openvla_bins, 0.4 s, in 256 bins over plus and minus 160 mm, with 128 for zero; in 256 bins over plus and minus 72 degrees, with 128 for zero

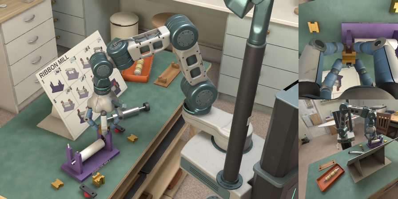R -165 98 1504, -2 81 59, -99 5 -10, 38, tips 0 -27 157, 28 0 157, 0 30 158, -29 0 157. Base. Camera 1090, 2 -81 -59

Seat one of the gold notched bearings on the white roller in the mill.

127 134 132 128 128 128 37 128 128 128 128 128 128 128 128 128 128 128 128 128 128 128
